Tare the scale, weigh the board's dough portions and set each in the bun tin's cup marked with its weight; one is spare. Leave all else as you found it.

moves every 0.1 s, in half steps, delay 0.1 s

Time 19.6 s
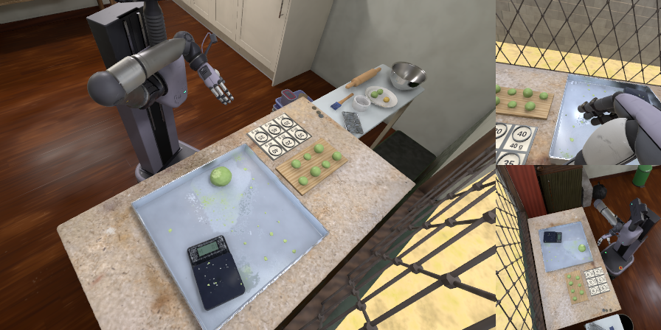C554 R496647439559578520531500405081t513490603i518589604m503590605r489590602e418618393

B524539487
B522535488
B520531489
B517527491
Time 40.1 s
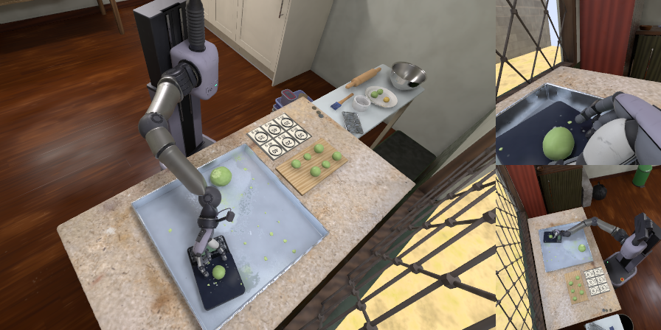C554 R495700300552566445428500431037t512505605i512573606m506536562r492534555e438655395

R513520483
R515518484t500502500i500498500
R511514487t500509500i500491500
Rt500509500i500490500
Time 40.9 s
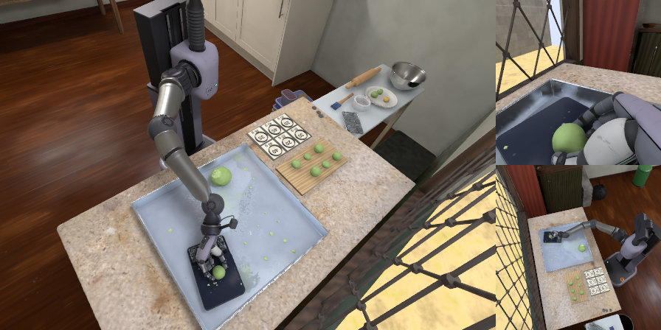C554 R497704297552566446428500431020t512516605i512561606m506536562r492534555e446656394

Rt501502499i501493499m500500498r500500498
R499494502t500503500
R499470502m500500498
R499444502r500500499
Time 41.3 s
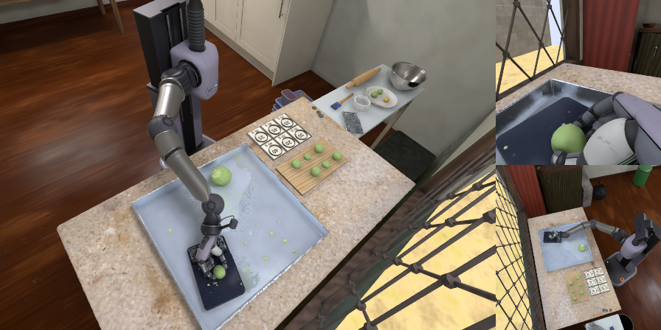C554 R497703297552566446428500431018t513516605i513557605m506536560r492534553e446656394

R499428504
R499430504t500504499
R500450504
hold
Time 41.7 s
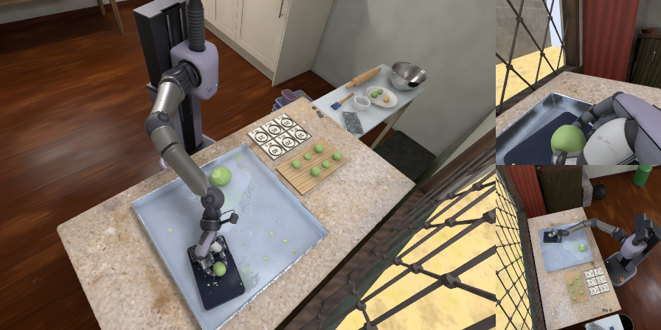C554 R497693297552566445428500431018t513516604i513556605m506536559r492534553e444653394

Rt500503500
hold
R499496502
hold
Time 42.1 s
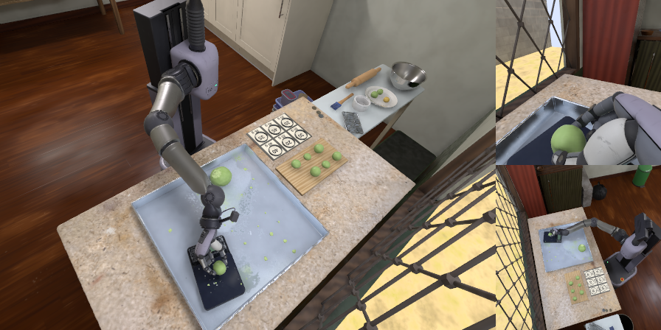C554 R497691297552566446428500431017t513516605i513556605m506536559r492534553e443652395

R505496515500496500500i500496499
R515496540500492500500
R526494572500484500500
R537494601499478502500
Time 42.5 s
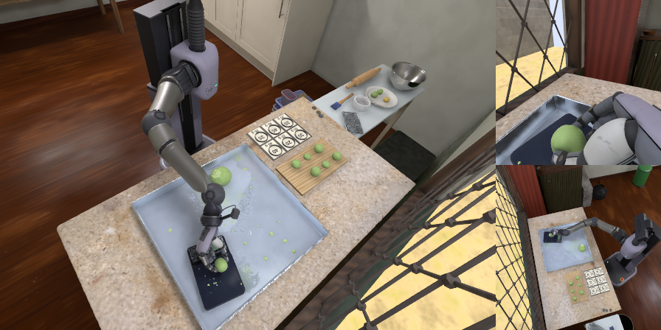C554 R498691300554566447430500429017t513516605i513556605m506536559r492534553e441652395

R546494622499474502500
R551494632501470503500
R554494636501470503500
R556496636501468503500
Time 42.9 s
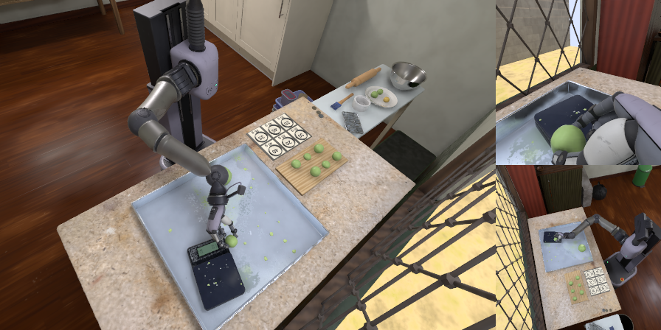C554 R506691319560566455441499420017t513516605i513556605m506536559r492534553e431652396

R556498636499468502500
R558498635500468500500
R558498635502470501500
R558498635501470503500
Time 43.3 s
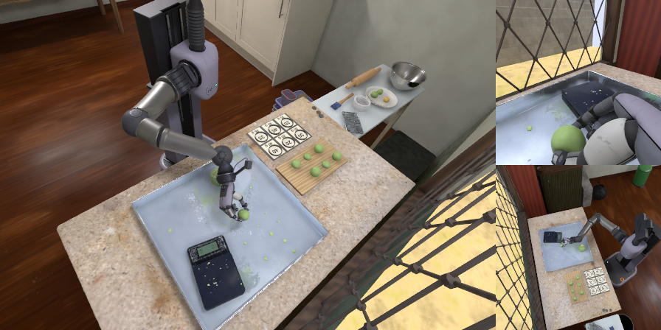C554 R515690341566567466455498411017t513516605i513556605m506536559r492534553e425654397

R556498634501470503500
R556498634501468503500e516494497
R556498634501468503500
R558500635501468503500
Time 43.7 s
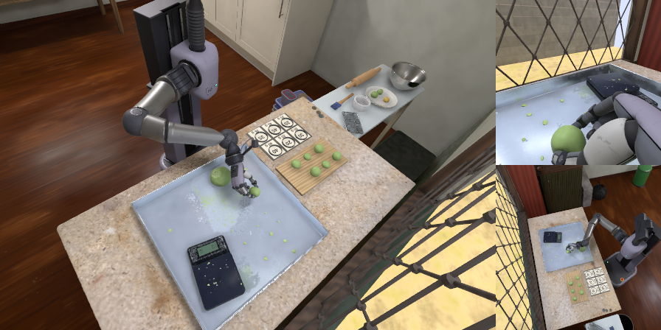C554 R524690363570568477471498404017t513516605i513556605m506536559r492534553e426653397

R557500633501470503500
R559498633501470503500
R556498634501470503500
R556500634501468503500
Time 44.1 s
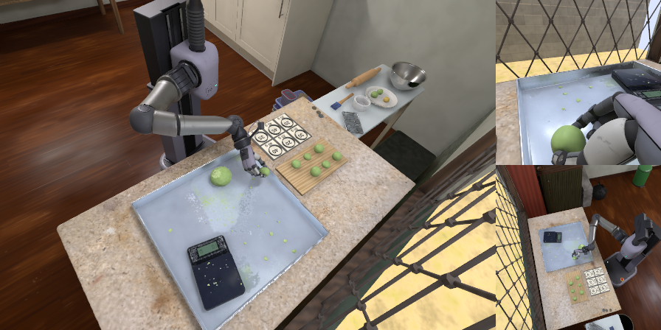C554 R534690384572569490487498401017t513516605i513556605m506536559r492534553e432649396

R556500634499468502500e573466504
R556500634499468502500e579470506
R556500636501470503500
R554500636501470503500
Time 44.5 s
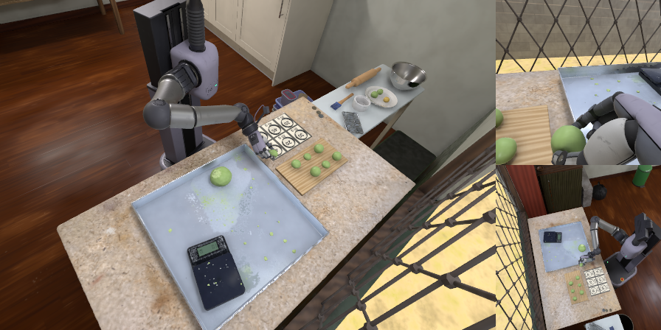C554 R543690406572570502505498400017t513516605i513556605m506536559r492534553e444643397

R550500639501470503500
R548498640502468501500
R542500640502468501500
R535502641501468503500
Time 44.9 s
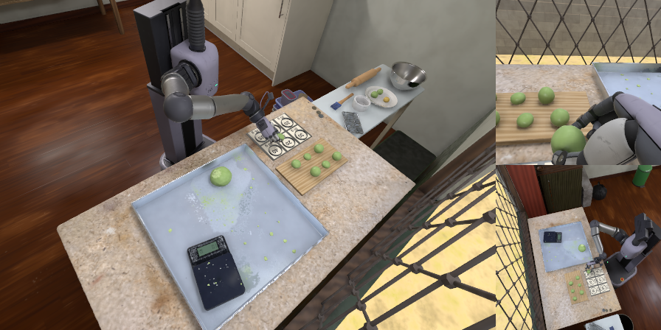C554 R551691428569571514521499402017t513516605i513556605m506536559r492534553e459637400

R533508640499470502500e591488543
R535518641499470502500
R540530637501470503500
R544538632501470503500
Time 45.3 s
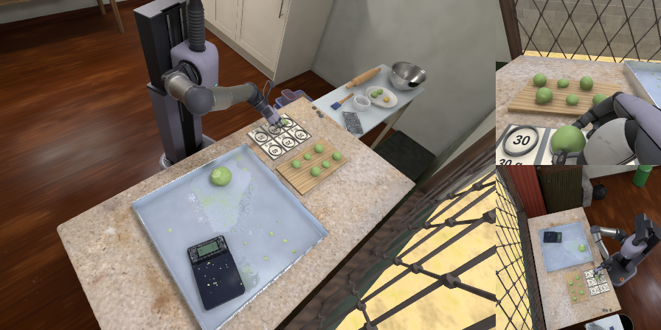C554 R557692451565571525537499407017t513516605i513556605m506536559r492534553e474634407

R548552616502474501500
R547572590500482500500
R540576560500490500500
R522568532
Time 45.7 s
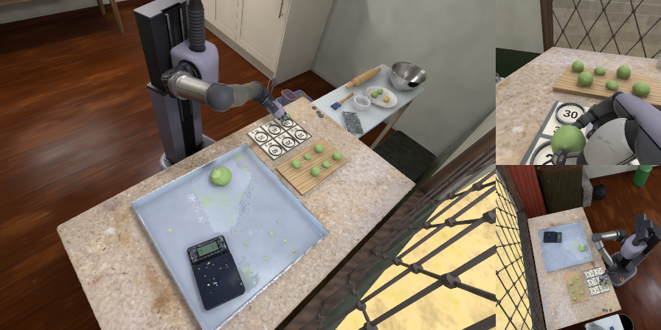C554 R565702469561572534549500413017t513516605i513556605m506536559r492534553e490638417

R510550514t500502500i500499500
R502530505t500499500i500504501m500500501r500500501e511524500
Rt500495500i500511501m500500502r500500502
R500506500t500494500i500511500r500500503
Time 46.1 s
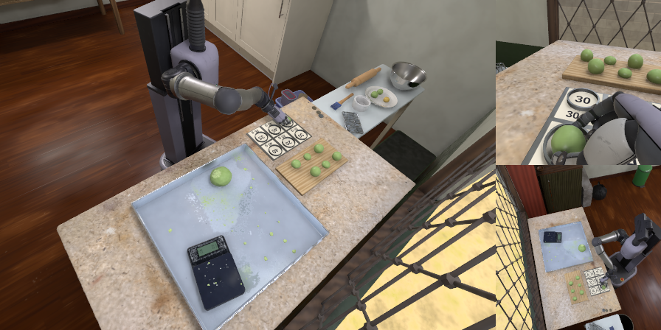C554 R567710472560572535550500413020t513515605i513559606m506536559r492534553e496643420

Rt500494500i500509499m500500503
Rt500497499i500504499
Rt500499500
Ri500502500
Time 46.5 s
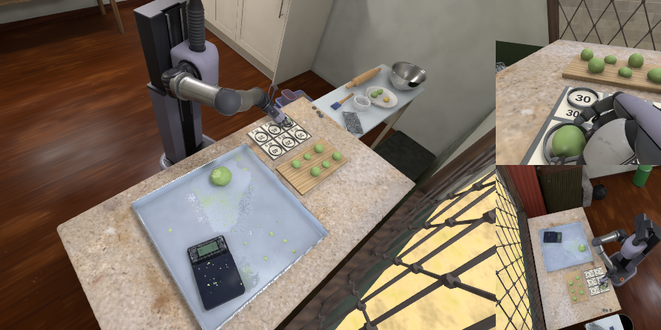C554 R567710472560572535550500413030t512509604i513568605m506536563r492534556e496645420

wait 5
R496476499t500496500i499507500
R493448495
R489414483500502500500i500504500
R485398467500506500500i500499500
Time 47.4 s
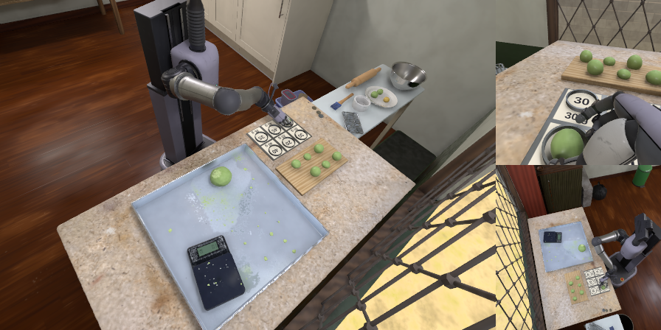C554 R566707471560572535550500413036t512507605i512574605m506536563r492534556e495643419

R482410434501514498500
R481436403501522498500i500499500e427474451
R483464380501528498500
R483480370500530500500
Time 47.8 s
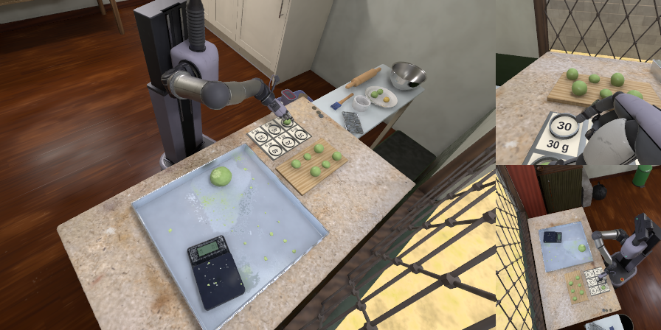C554 R564693462563571531544500410037t512505605i512574605m506536563r492534556e485634414

R482490365500530500500
R483496363501530498500
R483500363501532498500
R482506365499532497500
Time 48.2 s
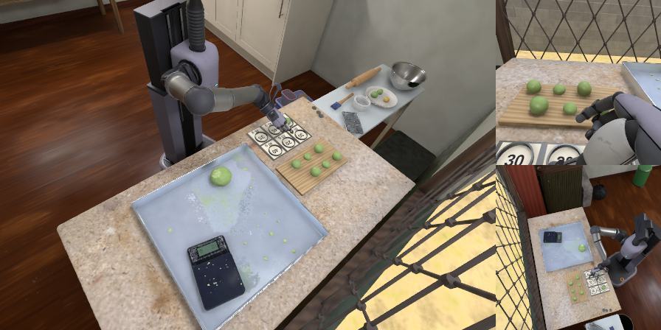C554 R561691440567571521529500404037t512505605i512574605m506536563r492534556e473635406

R483510368498532499500e447524470
R484512372498530499500
R487512393500526500500
R489512417501520498500
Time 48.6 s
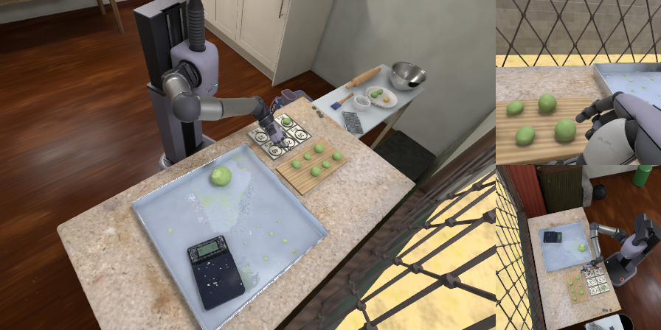C554 R559692418570570509512500401037t512505605i512574605m506536563r492534556e464638401

R493508450
hold
hold
hold
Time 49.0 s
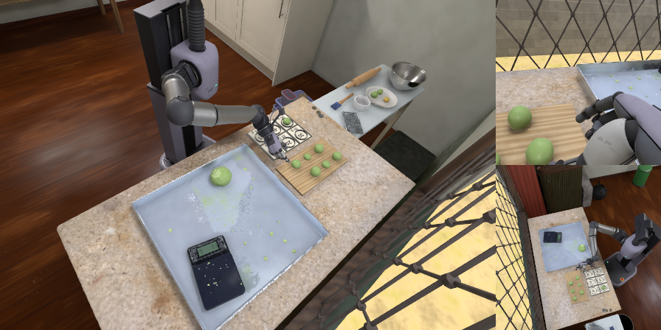C554 R557694407572570503504500400037t512505605i512574605m506536563r492534556e461640400

hold
R516518502t500499500i500501500
R533538502
R552560503
R562572504
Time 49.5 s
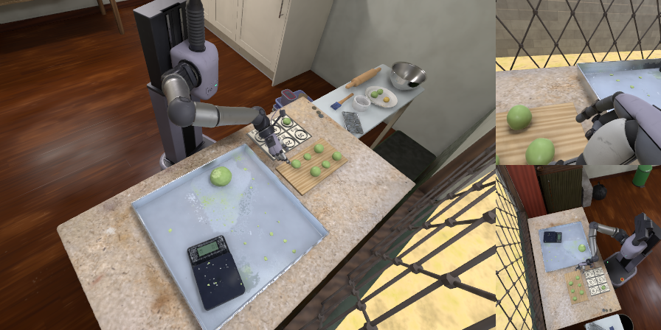C554 R559696406572570503503500400038t512505605i512574605m506536563r492534556e463641400

R556566504
R544552504t500502500i500496500
R526532504t500510500i500488500
R514516503i500488500
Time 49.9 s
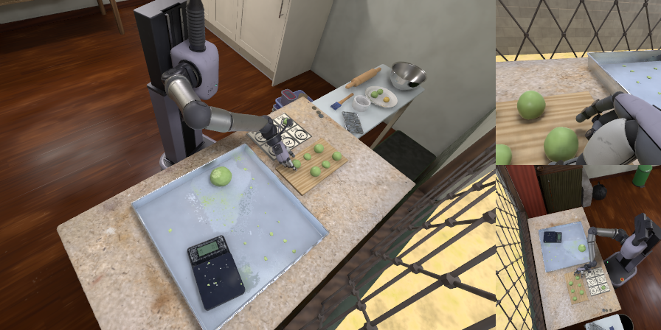C554 R568707406571570503503500400038t512505605i512574605m506536563r492534556e474646402

Rt500509500i500493500
R501502503t500499500
Rt501500500i501496500m500500499r500500499
Rt501501499m500500498r500500498
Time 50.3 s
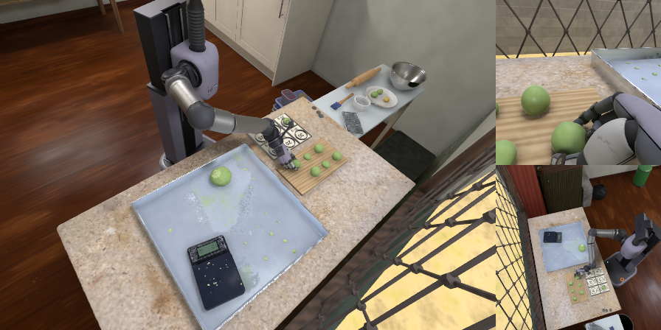C554 R570709407572570503504500400025t512512605i512564605m506536563r492534556e476647403

hold
R501494503t500503499i500496499m500500498r500500498
R501470503t500503500m500500498
R499444502
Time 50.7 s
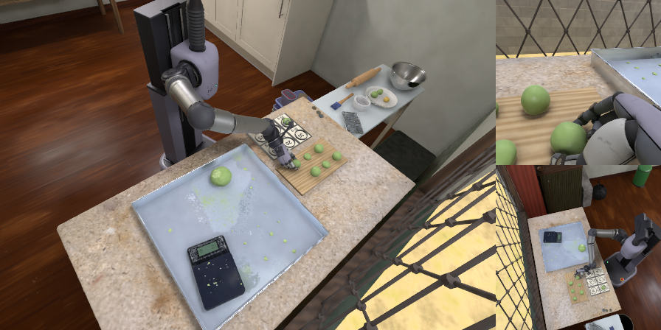C554 R570709407571570503503500400022t513513604i513560605m506536560r492534553e476647403

R499428502e481472499
R499430502
R499450502
hold
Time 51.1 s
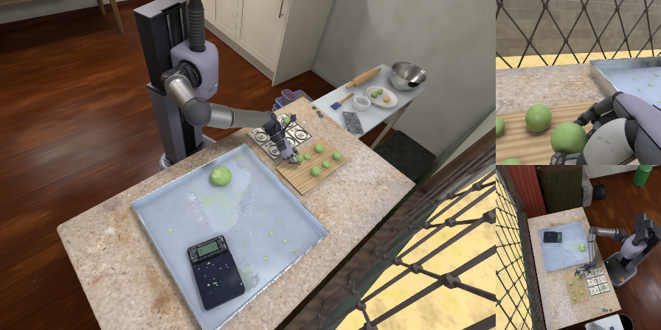C554 R570699407572570503503500400022t513514604i513560605m506536559r492534553e473643403

hold
hold
hold
hold
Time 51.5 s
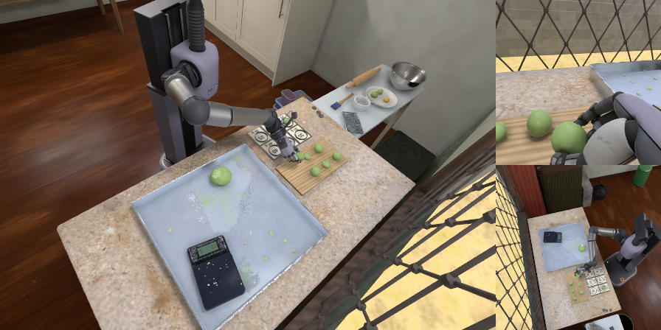C554 R570697407572570503504500400022t513514604i513560605m506536559r492534553e472642403

R485492482500506500500
R467484456498510499500
R447476425498518499500
R433474404498522499500
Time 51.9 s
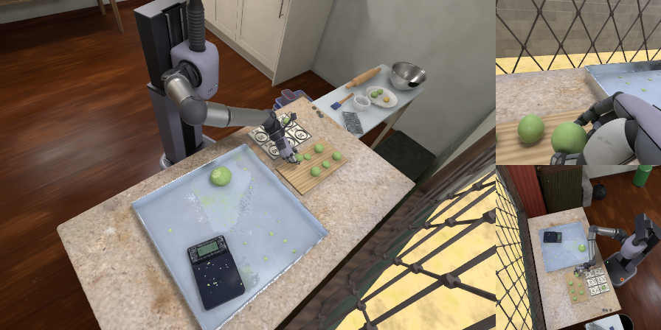C554 R567695402572570500500500400022t513514604i513560605m506536559r492534553e470641402

R426474391501526498500
R419478386501526498500
R418484384499526497500e418516480
R418488384498528499500e423524482
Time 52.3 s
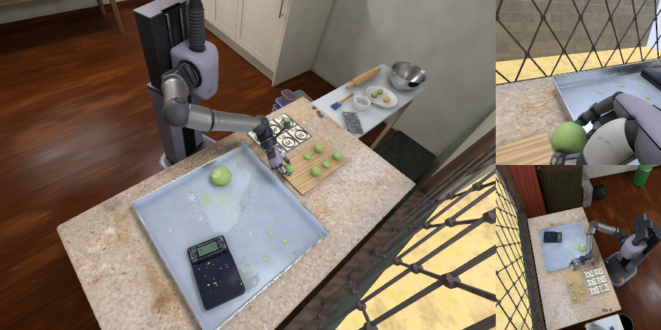C554 R555692384572569490487500401022t513514604i513560605m506536559r492534553e458641399

R418492382498528499500
R418496382498528499500
R418498382499528497500
R418498382499528497500
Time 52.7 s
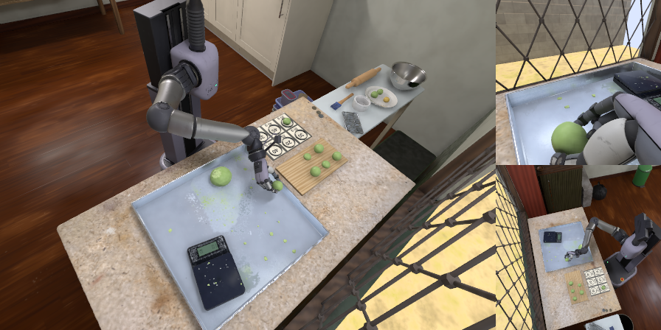C554 R542691365570568479472500404022t513514604i513560605m506536559r492534553e446645396

R418498382499528497500
R418498382498528499500
R418498382498526499500
R418498382498528499500
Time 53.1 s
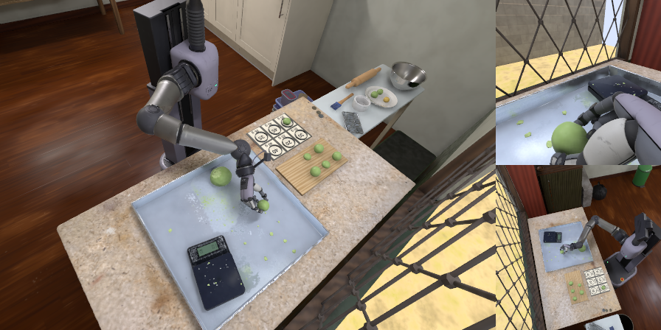C554 R529691345567567468457500410022t513514604i513560605m506536559r492534553e438648396

R418498382499528497500
R418500382499528497500
R418500382499528497500
R418502382498528499500
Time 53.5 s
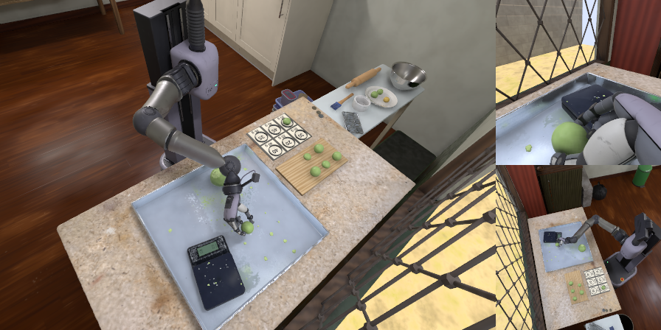C554 R516691325562567458444500417022t513514604i513560605m506536559r492534553e435650396

R418504382498528499500
R421512387498526499500e534514494
R433534404498522499500e538522495
R450554428498518499500e543532493
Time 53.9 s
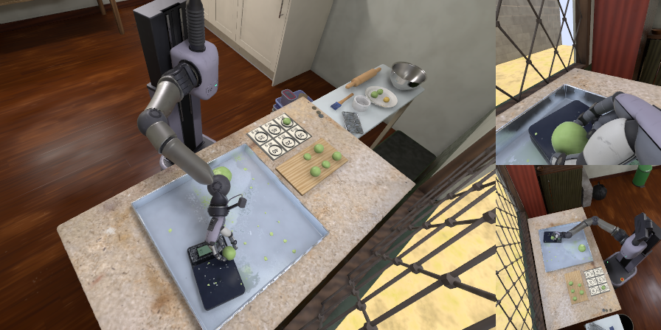C554 R502693305555566449432500426022t513514604i513560605m506536559r492534553e438651395

R469562456e536530494
R484554479i500498500
R494536493t500499500i500502501
R500520500t500494500i500509501m500500502r500500502
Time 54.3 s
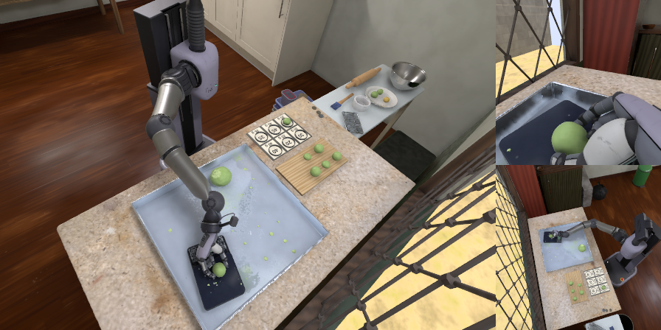C554 R497702298552566446428500430022t513514604i513560605m506536559r492534553e444655394

R499508502t500491500i500513500m499500503
R499500504t500492500i500512499r500500502
R494490511i500507499
R488482515t500498500
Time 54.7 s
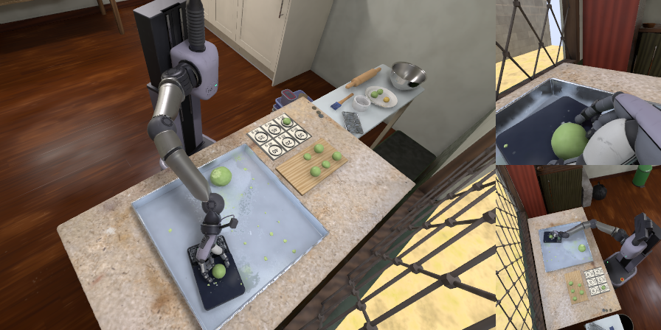C554 R497704297552566446428500431037t513505605i512573605m505536562r492534555e445656394

R485476518
R485476518
R491482514
R495490509
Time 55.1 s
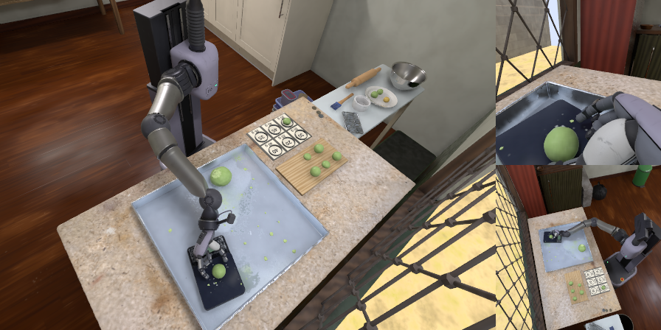C554 R495701300552566446428500431039t513504604i512575605m505536562r492534555e440655394

hold
hold
hold
hold
